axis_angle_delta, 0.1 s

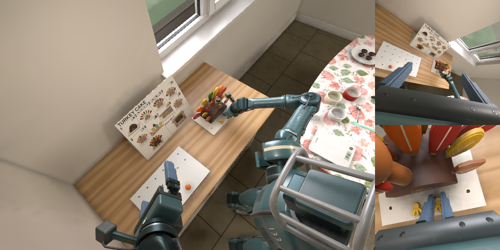R 211 -598 37, 34 -30 -89, -67 -74 0, 15. L 449 -23 651, 22 -74 -63, -51 -64 57, 110. Base. Camera 338 65 1114, 9 -47 -88, -100 -4 -8

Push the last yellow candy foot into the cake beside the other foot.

right position: 0.0 0.0 -0.6; gripper: 1.0
left position: 0.0 0.0 0.0
base: 0.0 0.0 0.0
